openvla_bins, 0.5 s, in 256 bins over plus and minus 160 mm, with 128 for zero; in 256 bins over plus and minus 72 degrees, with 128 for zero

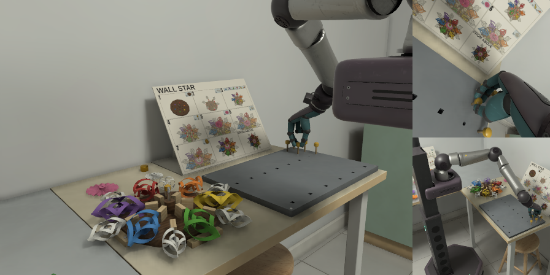R 319 18 1143, 3 97 23, -64 -16 75, 8, tips 15 34 124, 24 58 126, 6 57 125, -10 40 65, -21 40 58. Base. Camera 339, -3 -97 -24

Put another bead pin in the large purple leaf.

127 113 125 128 128 128 0 128 130 127 127 125 127 128 126 128 128 128 125 129 128 126 128 128 128
